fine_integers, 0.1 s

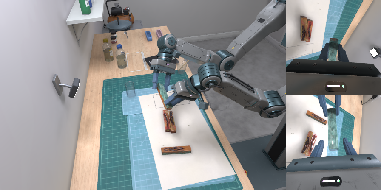R 784 -45 1139, 33 63 -71, 83 16 53, 55. L 769 54 1134, 56 -32 -77, 83 16 54, 25. Camera 959 630 1714, -10 -75 -66, -98 20 -7
78422,-4525,113939,-15955,-23279,-11628,5490,76870,5383,113446,16843,17889,2114,2473

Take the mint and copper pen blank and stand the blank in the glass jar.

78447,-4401,113815,-15962,-23281,-11665,5490,76815,5293,113489,16824,17874,2112,0
